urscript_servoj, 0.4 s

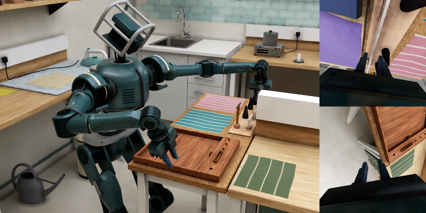R joints 90 55 -81 86 -71 82 -153, 525 -247 1005, 9 43 -90, -10 90 42, 30. L joints 71 72 -58 64 -118 101 -89, 433 648 958, -8 27 -96, -97 -25 0, 31. Torso joints 362. Base. Camera 1212 -1123 1642, -60 71 -36, 76 65 0
servoj([1.5795, 0.9626, -1.4100, 1.5051, -1.2454, 1.4284, -2.6720]) # right
rq_move(186) # right
servoj([1.2460, 1.2487, -1.0163, 1.1101, -2.0637, 1.7613, -1.5510]) # left
rq_move(184) # left
set_torso([0.362])
set_base([0.000, 0.000, 0.0000])

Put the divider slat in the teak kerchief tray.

servoj([1.2280, 1.2512, -1.0189, 1.1116, -2.0564, 1.7423, -1.5450]) # left
